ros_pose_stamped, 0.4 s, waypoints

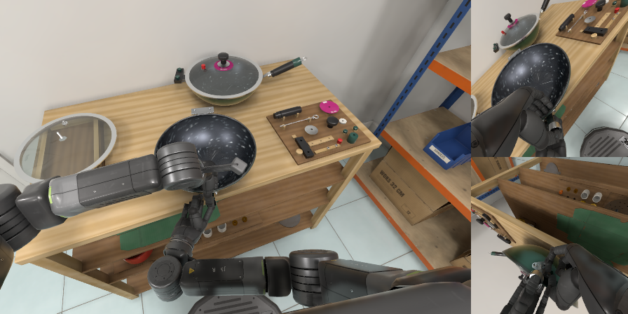R 388 20 71, 87 -30 40, 36 -18 -91, 0, tips 11 39 105, 25 53 107, 6 45 76, -10 41 67, -22 40 61. L 368 -3 90, -23 -7 -97, -96 17 22, 43, tips 15 -17 124, 21 -77 125, 4 -72 125, -12 -72 122, -27 -71 109. Base. Head -10 52. Camera 65 -12 631, 60 -11 -79, -17 -98 0
right_pose: {position: {x: 0.3875, y: 0.0199, z: 0.0706}, orientation: {x: -0.329, y: 0.437, z: -0.694, w: 0.467}}
right_gripper: {position: 0.0000}
right_thumb: {thumb_x: 0.0109, thumb_y: 0.0386, thumb_z: 0.1050}
right_index: {index_x: 0.0251, index_y: 0.0533, index_z: 0.1070}
right_middle: {middle_x: 0.0064, middle_y: 0.0446, middle_z: 0.0759}
right_ring: {ring_x: -0.0102, ring_y: 0.0412, ring_z: 0.0673}
right_little: {little_x: -0.0219, little_y: 0.0401, little_z: 0.0609}
left_pose: {position: {x: 0.3677, y: -0.0027, z: 0.0899}, orientation: {x: 0.642, y: -0.757, z: -0.049, w: 0.110}}
left_gripper: {position: 0.0427}
left_thumb: {thumb_x: 0.0149, thumb_y: -0.0166, thumb_z: 0.1244}
left_index: {index_x: 0.0213, index_y: -0.0770, index_z: 0.1251}
left_middle: {middle_x: 0.0038, middle_y: -0.0718, middle_z: 0.1255}
left_ring: {ring_x: -0.0122, ring_y: -0.0718, ring_z: 0.1216}
left_little: {little_x: -0.0274, little_y: -0.0710, little_z: 0.1092}
base: {forward: 0.0000, left: 0.0000, turn_left: 0.000}
head: {pan: -0.174, tilt: 0.909}

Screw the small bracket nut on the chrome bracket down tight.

right_pose: {position: {x: 0.3876, y: 0.0202, z: 0.0707}, orientation: {x: -0.329, y: 0.437, z: -0.694, w: 0.468}}
right_thumb: {thumb_x: 0.0148, thumb_y: 0.0401, thumb_z: 0.1046}
right_index: {index_x: 0.0215, index_y: 0.0519, index_z: 0.1060}
right_middle: {middle_x: 0.0063, middle_y: 0.0446, middle_z: 0.0759}
right_ring: {ring_x: -0.0102, ring_y: 0.0412, ring_z: 0.0665}
right_little: {little_x: -0.0215, little_y: 0.0401, little_z: 0.0605}
left_pose: {position: {x: 0.3673, y: -0.0028, z: 0.0890}, orientation: {x: 0.642, y: -0.757, z: -0.050, w: 0.111}}
left_gripper: {position: 0.0278}
left_thumb: {thumb_x: 0.0153, thumb_y: -0.0287, thumb_z: 0.1226}
left_index: {index_x: 0.0211, index_y: -0.0722, index_z: 0.1247}
left_middle: {middle_x: 0.0042, middle_y: -0.0683, middle_z: 0.1250}
left_ring: {ring_x: -0.0120, ring_y: -0.0701, ring_z: 0.1217}
left_little: {little_x: -0.0274, little_y: -0.0709, little_z: 0.1091}
base: {forward: 0.0000, left: 0.0001, turn_left: 0.000}
